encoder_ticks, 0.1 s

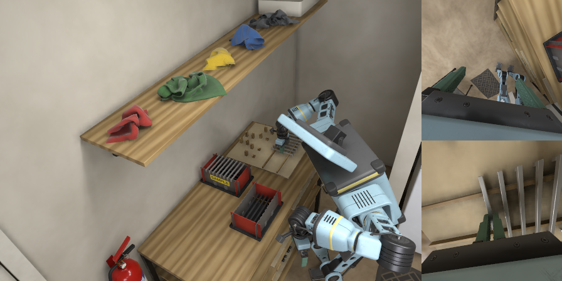R joints 98 125 -100 129 -98 65 46, 179 -548 857, 0 0 -100, -66 -75 0, 7. L joints 8 122 31 127 121 -81 48, 365 318 1085, 0 0 -100, 0 -100 0, 110. Torso joints 421. Base. Camera 643 1025 2275, 0 -79 -62, -98 11 -14
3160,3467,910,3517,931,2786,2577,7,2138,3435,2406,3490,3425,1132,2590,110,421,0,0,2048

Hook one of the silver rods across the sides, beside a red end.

3166,3472,921,3520,939,2800,2572,0,2139,3435,2406,3490,3425,1131,2590,110,421,0,0,2048
